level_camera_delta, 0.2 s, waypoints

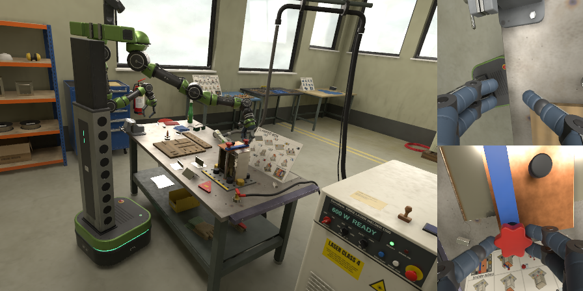R 250 596 1676, 0 100 1, -51 -1 86, 32, tips 0 -24 144, 12 26 147, -12 25 146. L -544 645 2207, -26 96 -12, 87 29 40, 30, tips 0 24 146, 12 -23 147, -12 -23 147. Base. Camera 1617, 4 36 93, 100 -10 0

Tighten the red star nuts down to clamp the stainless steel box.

R498500500500501500486t500531485i500473490m500478492 L500500500500500500501t500500500i500500500m500500500 B500500500
